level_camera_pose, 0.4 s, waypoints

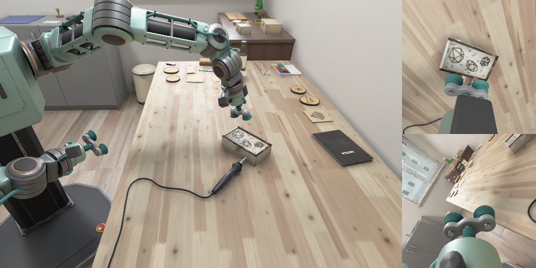R -284 420 525, 45 20 87, 65 59 -47, 40. L 133 444 693, 31 95 5, 74 -21 -64, 40. Camera 587, 0 60 80, 100 0 0
R429605381545520587565559453040 L533611423531595505574479436040

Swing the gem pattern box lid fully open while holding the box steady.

R432612389541504591574556464040 L540623422537593504566477429040
